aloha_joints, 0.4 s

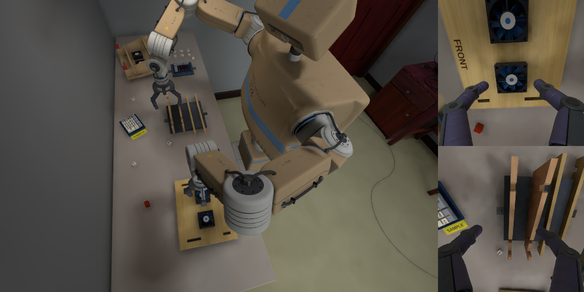R joints 115 21 -127 92 -61 21 -21, 434 -232 118, 0 0 -100, -100 -1 0, 88, tips 0 -56 146, 0 49 147. L joints 109 25 -123 112 -61 6 -10, 360 213 70, 0 0 -100, 100 -7 0, 74, tips 0 46 146, 0 -45 147. Torso joints 487. Base. Camera 390 469 841, -16 -50 -85, -97 24 4
[1.908, 0.437, -2.147, 1.958, -1.057, 0.099, -0.173, 0.59, 0.000, 0.046, 0.146, 0.000, -0.045, 0.147, 2.015, 0.374, -2.211, 1.613, -1.073, 0.370, -0.370, 0.70, 0.000, -0.056, 0.146, 0.000, 0.049, 0.147, 0.487, 0.000, 0.000, 0.000]

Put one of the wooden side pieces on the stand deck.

[2.114, 0.465, -2.068, 2.006, -1.150, 0.313, -0.147, 0.59, 0.000, 0.046, 0.146, 0.000, -0.046, 0.147, 2.014, 0.376, -2.211, 1.618, -1.071, 0.365, -0.367, 0.47, 0.000, -0.043, 0.146, 0.000, 0.031, 0.147, 0.487, 0.000, 0.000, 0.000]
